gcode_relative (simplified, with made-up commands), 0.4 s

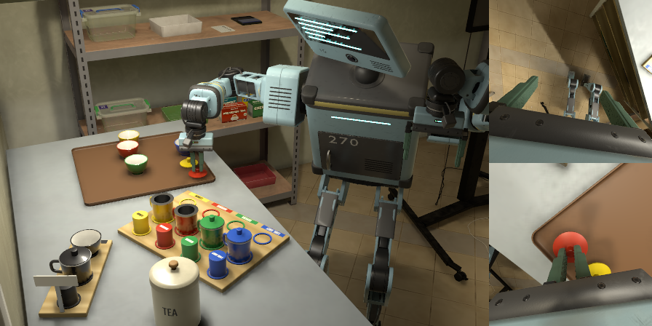R 179 -527 797, -1 0 -100, 32 -95 0, 14. L 391 203 1058, 0 0 -100, 0 -100 0, 110. Base. Camera 1640 151 1654, -84 -29 -46, -33 94 0

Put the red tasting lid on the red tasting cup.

T1 G91 G1 X36.9 Y12.8 Z35.7 A0.0 B0.0 C0.0 S8.4
